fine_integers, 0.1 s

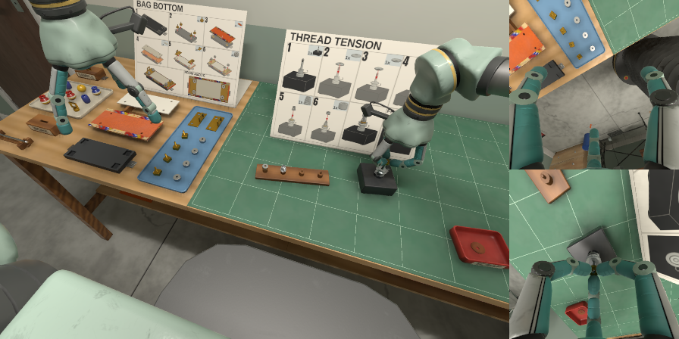R 572 -153 888, 0 0 -100, 67 -74 0, 10, tips 0 -13 133, 11 6 132, -12 7 132. L 360 379 1070, 0 0 -100, 0 -100 0, 142, tips 0 82 147, 71 -41 147, -71 -41 147. Base. Camera 99 26 1331, 60 20 -77, 32 -95 0
57237,-15283,88763,29305,11289,17,1028,0,-1324,13267,1117,601,13217,-1183,651,13239,36029,37870,107038,31396,9,-33,14210,0,8201,14657,7109,-4104,14653,-7109,-4104,14653,0,0,0

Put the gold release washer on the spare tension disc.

57204,-15262,88654,29305,11291,17,0,0,-1133,13126,923,398,13024,-976,460,13039,36029,37862,107044,31399,9,-33,14210,0,8201,14657,7109,-4104,14653,-7109,-4104,14653,-6,-3,1
